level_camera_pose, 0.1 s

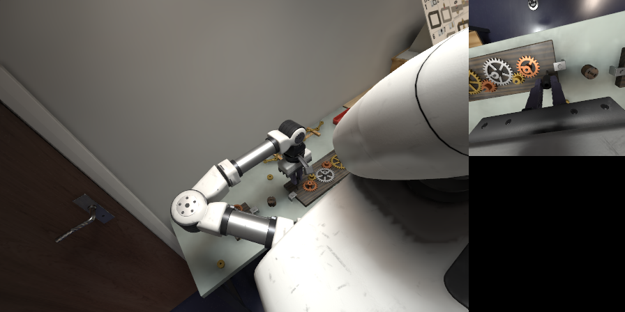R 64 660 504, 1 100 -1, -84 0 -54, 17. Base. Camera 746, -18 68 71, 97 26 0
R516665376501600499416500446017 B500500500

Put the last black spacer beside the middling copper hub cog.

R516666376501600499416500446000
